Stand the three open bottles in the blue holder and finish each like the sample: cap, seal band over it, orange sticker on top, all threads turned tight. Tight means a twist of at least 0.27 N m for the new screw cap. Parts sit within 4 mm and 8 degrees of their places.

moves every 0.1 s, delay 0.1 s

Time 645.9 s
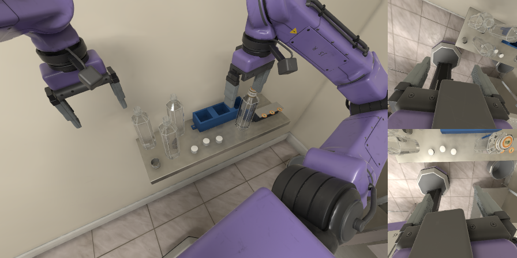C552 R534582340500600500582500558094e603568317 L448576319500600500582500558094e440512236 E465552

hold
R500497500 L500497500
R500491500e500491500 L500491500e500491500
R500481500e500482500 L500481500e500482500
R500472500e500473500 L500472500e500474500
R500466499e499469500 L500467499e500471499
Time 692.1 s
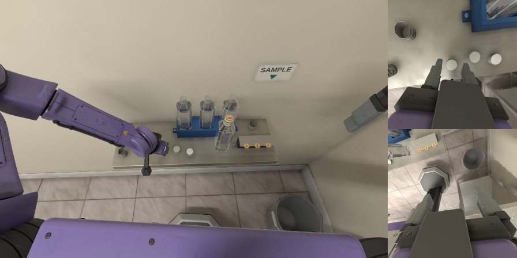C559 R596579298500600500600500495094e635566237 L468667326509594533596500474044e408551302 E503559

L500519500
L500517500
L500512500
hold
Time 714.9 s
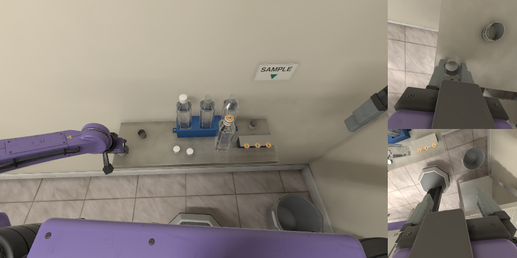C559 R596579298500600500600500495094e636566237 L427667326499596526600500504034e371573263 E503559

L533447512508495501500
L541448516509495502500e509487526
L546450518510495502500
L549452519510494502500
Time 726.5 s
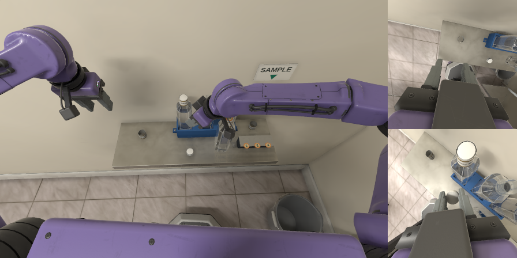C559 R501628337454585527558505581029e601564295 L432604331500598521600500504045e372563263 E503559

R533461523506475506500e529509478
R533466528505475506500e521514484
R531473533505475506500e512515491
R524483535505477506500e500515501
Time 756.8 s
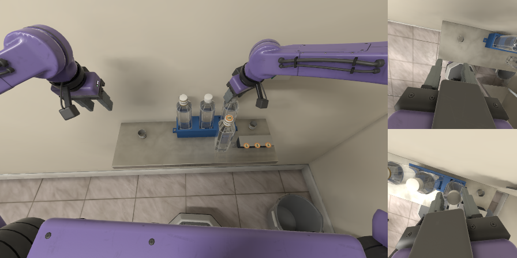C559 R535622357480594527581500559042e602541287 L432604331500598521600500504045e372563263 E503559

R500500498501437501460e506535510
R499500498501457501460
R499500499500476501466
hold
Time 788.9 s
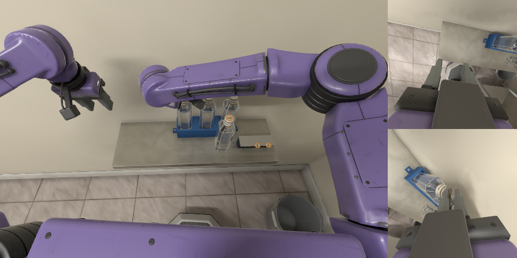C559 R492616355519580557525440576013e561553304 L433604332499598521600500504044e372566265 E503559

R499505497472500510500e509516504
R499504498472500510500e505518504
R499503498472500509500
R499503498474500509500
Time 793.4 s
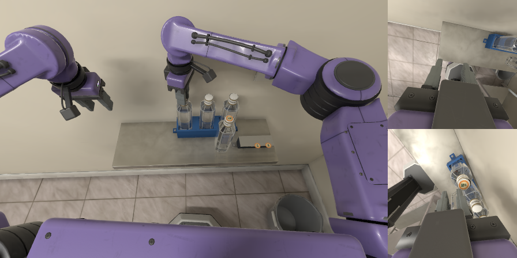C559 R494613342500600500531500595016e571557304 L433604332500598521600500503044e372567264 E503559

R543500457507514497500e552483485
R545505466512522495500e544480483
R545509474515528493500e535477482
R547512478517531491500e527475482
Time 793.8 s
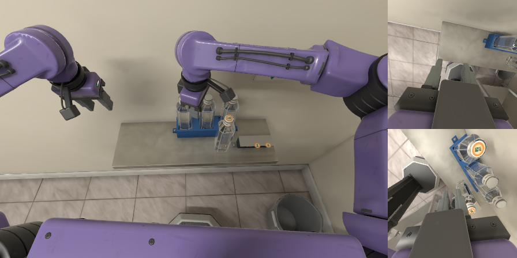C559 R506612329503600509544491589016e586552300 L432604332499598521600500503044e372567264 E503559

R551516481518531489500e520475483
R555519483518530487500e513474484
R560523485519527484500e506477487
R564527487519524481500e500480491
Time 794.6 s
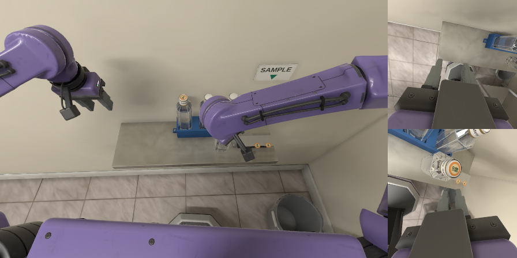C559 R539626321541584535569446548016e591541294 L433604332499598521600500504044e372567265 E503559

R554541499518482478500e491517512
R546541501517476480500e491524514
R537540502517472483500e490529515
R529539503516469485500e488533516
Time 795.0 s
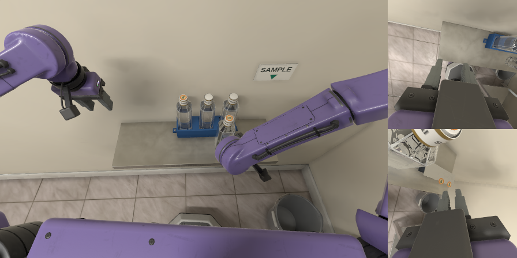C559 R558640320553562559545421542016e588548298 L433604332499598521600500504044e372567265 E503559

R522538503516468487500e487538516
R516537503516467489500
R510537503516466491500
R505537502515466493500
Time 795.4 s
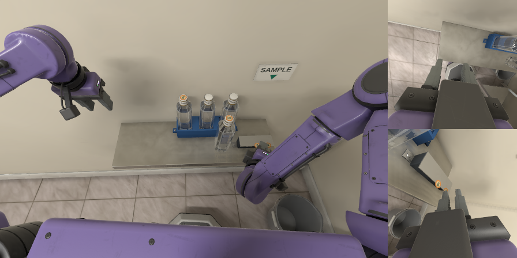C559 R565650321540545580522411539016e585556301 L433604332499598521600500504044e372567265 E503559

R501533502514469495500
R499527500511474497500
R498518499507483498500
hold
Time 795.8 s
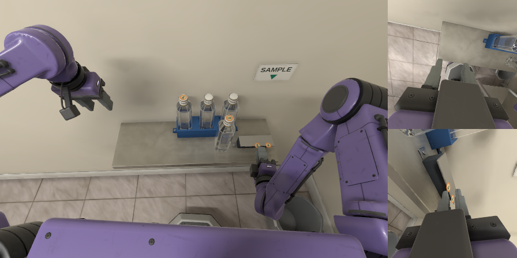C559 R566661322510528595503404528016e580573304 L433604332499598521600500504044e372566264 E503559

hold
hold
R500500500
hold
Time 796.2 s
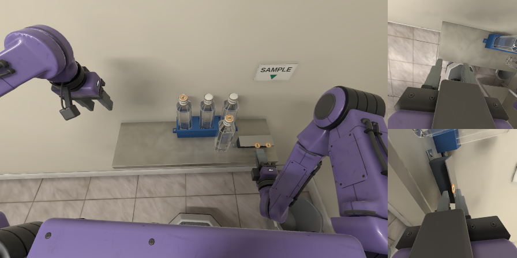C559 R566663322505526596501404526016e580574304 L433604332499598521600500504044e372567265 E503559

R501500501501500500500
R501502507503500500500
R502503513506500500500
R501504517
R501502517504500500500
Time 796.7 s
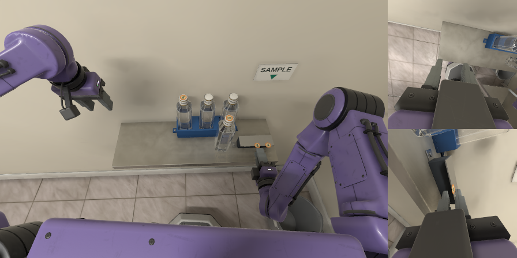C559 R566663324505523597501403523016e580576304 L433604332499598521600500504044e372567265 E503559

R501501513
R500500508
hold
hold
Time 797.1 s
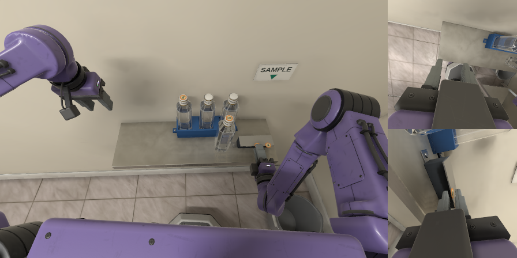C559 R567664328505521598501402521016e579576305 L433604332499598521600500504044e372566265 E503559

hold
R500500500500500500495
hold
R500500500500500500497
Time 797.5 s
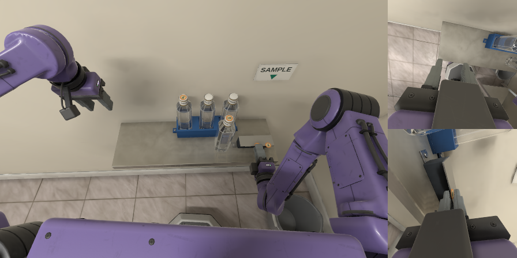C559 R566664328505521598501402521011e579575305 L433604332499598521600500504044e372566264 E503559

hold
R500500500500500500497
hold
hold
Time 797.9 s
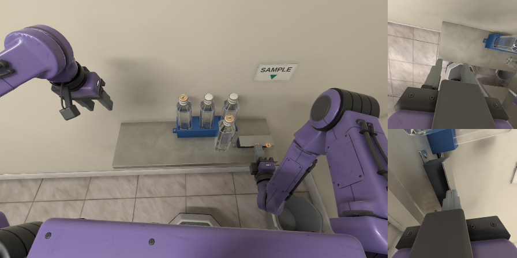C559 R566664328505520598501402520000e579575305 L433604332499598521600500504044e372567265 E503559

hold
R501498500
R501494500
R501485500498503500500
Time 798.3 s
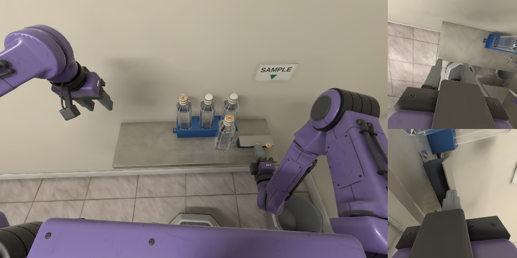C559 R567663328505520598501402520000e579575305 L433604332499598521600500504044e372567264 E503559

R501476500497508500500
R501469500494514501500
R501466500492518502500
R500463501491520503500
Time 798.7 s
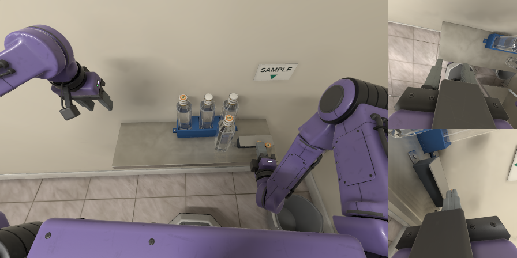C559 R567655328516525595505403525000e580565304 L433604332499598521600500504044e372567265 E503559

R497462502490521504500
R494460504490522505500
R489458505489521505500e510449481
R482455508487518506500e514449476
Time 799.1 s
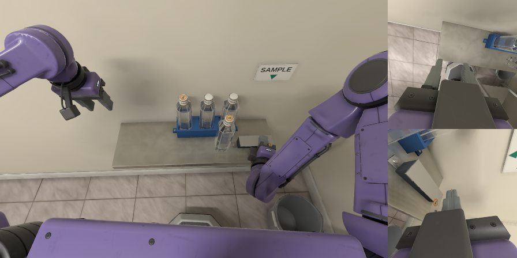C559 R566643329535537586516407533000e581549300 L433604332499598521600500504044e372567265 E503559

R474452511486514507500e518451472
R465451516485508508500e520457471
R459452519484502509500e521466472
R454456522484494508500e522477475
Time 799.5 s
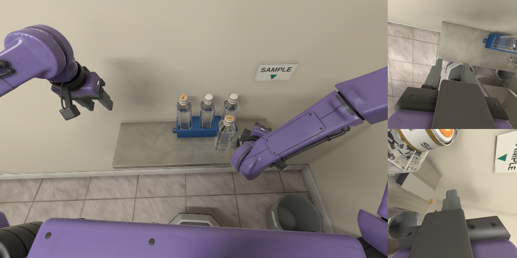C559 R558630333542550575526413543000e586538294 L433604332499598521600500504044e372566265 E503559

R451461524484488507500e521486481
R451467524485483506500e518495487
R451471524486482505500e511499493
R450474526490486503500e494499502
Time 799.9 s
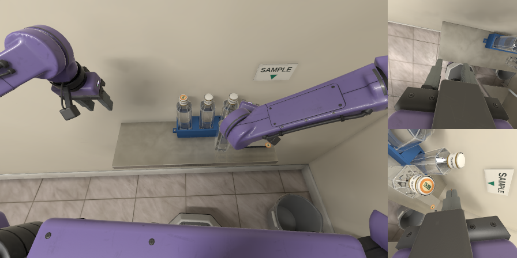C559 R542618341528567569525426562000e593532287 L433604332499598521600500504044e372567265 E503559

R447476528e476498510
R443479531498496501500e460499517
R442485531e453502520
R449497529e455508520
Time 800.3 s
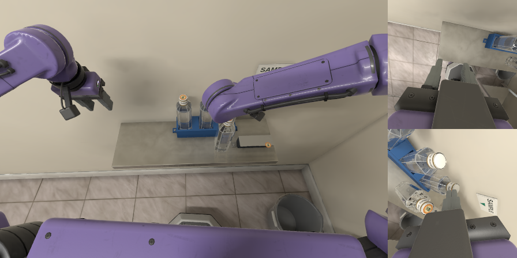C559 R527611348522571567522429567000e587531289 L433604332499598521600500504044e372567265 E503559

R460508524e462513518
R476514516500499500500
R488514509499499501500
hold
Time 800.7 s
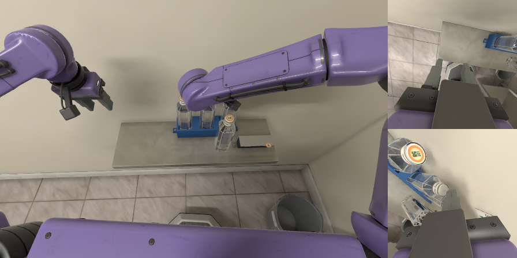C559 R515612355522571567522430568000e574534295 L433604332499598521600500504044e372566264 E503559

R500506501499500501513
hold
hold
hold
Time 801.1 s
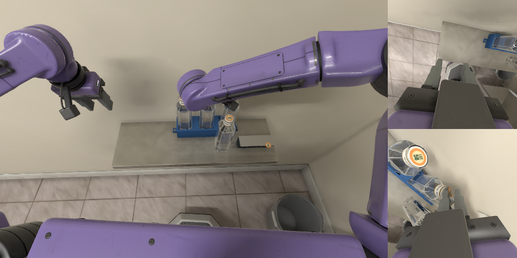C559 R514614356521572566522430568013e573536296 L433604332499598521600500504044e372566265 E503559

R500500500499500500500
R500502499492500502500
R499504498484500505500
R499505497477500508500
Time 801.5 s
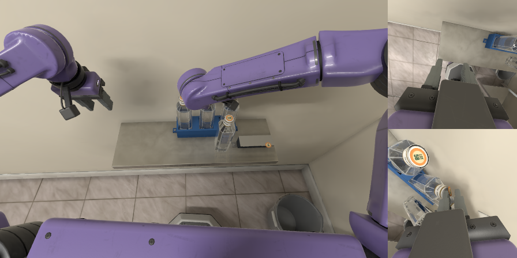C559 R515615356521574564523433571013e574536296 L433604332499598521600500504044e372566265 E503559

R499506497473500509500e518517506
R500505498472500509500e515520507
R500504498472500509500e511522508
R499504498472500509500
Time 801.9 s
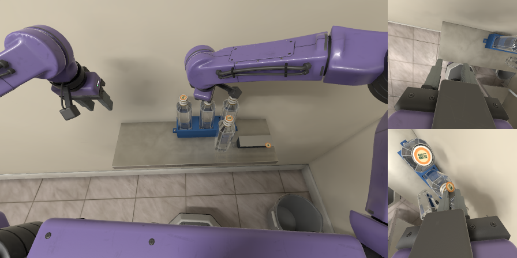C559 R514617355514590541528457586013e578540297 L433604332499598521600500504044e372567265 E503559

R499502498474500509500
R499502498481499507500
hold
R500500499495500502500
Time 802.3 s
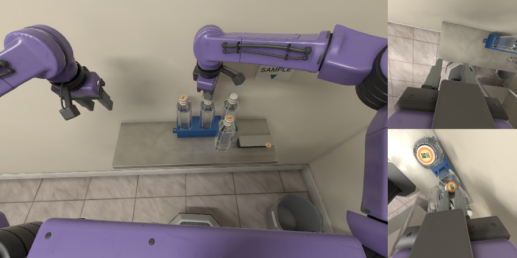C559 R514617354505599515530484594013e579547300 L433604332499598521600500504044e372566264 E503559

hold
hold
R500500500500500500500
hold
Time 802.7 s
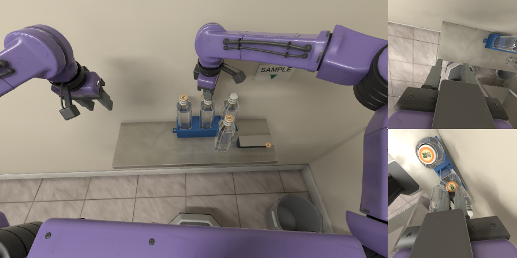C559 R514617354504599513530486594013e579547300 L433604332499598521600500504044e372566265 E503559

hold
R501500500
hold
R502499499
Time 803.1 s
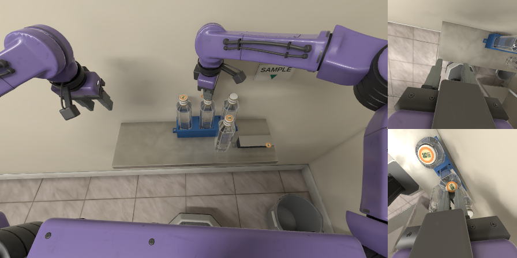C559 R514617354504599513530486594013e579547300 L433604332499598521600500504044e372566265 E503559

R503499499
hold
hold
hold
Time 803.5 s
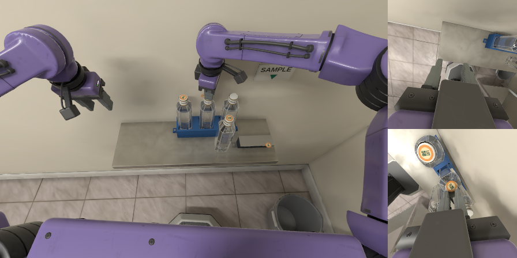C559 R515617354504599513530486594013e580547300 L433604332499598521600500504044e372566265 E503559

hold
R501500500
R502500500
R503500500
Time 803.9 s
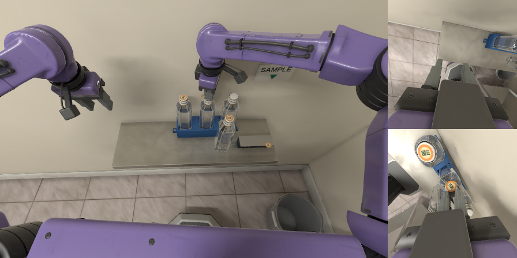C559 R515617354504599513530486594013e580547300 L433604332499598521600500504044e372566265 E503559

R504500500
R504500500
R504500500
hold
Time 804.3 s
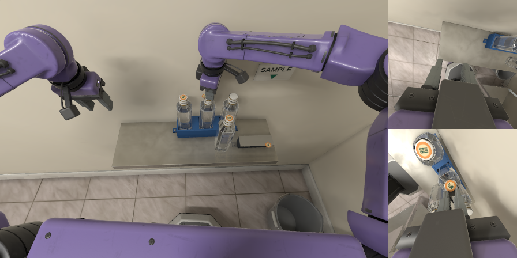C559 R516617354504599513530486594013e581547299 L433604332499598521600500504044e372566265 E503559

hold
hold
hold
R502500499
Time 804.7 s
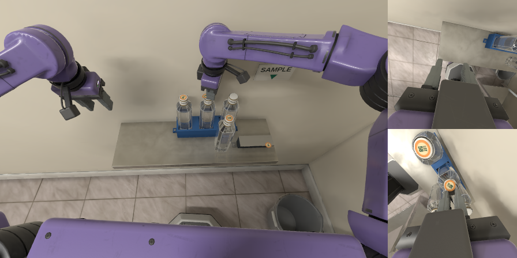C559 R517617354504599513530486594013e581546299 L433604332499598521600500504044e372566265 E503559

R503500499
R505500499
R505500499
R506500499
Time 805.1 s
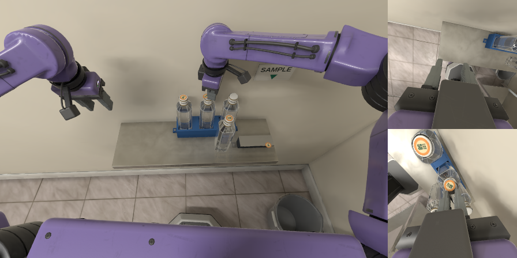C559 R517617354504599513530486594013e582546299 L433604332499598521600500504044e372566265 E503559

R505500499
R506500499
R505500499
hold
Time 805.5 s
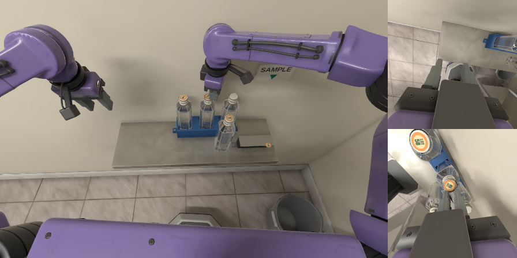C559 R519617354504599514530486594013e583546299 L433604332499598521600500504044e372566265 E503559

R502500500
hold
hold
hold
R500500500497500501500
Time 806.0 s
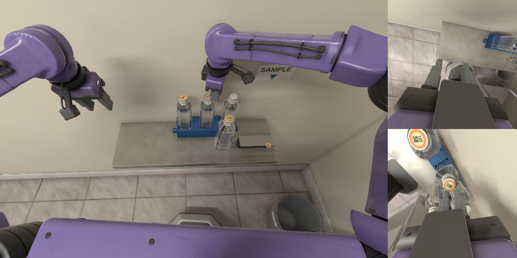C559 R520617354504599513530486594013e584546298 L433604332499598521600500504044e372566265 E503559

R500501500493500502500
R500502500491500503500
R500502500491500503500
R500502500e499509504
